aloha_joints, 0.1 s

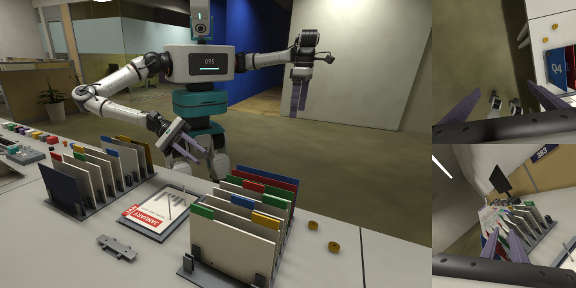R joints 18 68 -50 123 -30 -32 -42, 545 -240 209, 94 28 -21, 5 -72 -70, 27. L joints 101 36 -88 83 -82 100 -103, 520 200 302, 0 0 -100, 49 -87 0, 128. Torso joints 384. Base. Camera 1130 -510 512, -81 45 -38, 48 87 1
[1.759, 0.626, -1.531, 1.453, -1.438, 1.738, -1.792, 1.00, 0.310, 1.186, -0.869, 2.148, -0.528, -0.565, -0.733, 0.21, 0.384, 0.000, 0.000, 0.000]

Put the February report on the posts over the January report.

[1.758, 0.627, -1.530, 1.452, -1.437, 1.738, -1.793, 1.00, 0.483, 1.183, -0.972, 2.033, -0.388, -0.399, -0.921, 0.21, 0.384, 0.000, 0.000, 0.000]
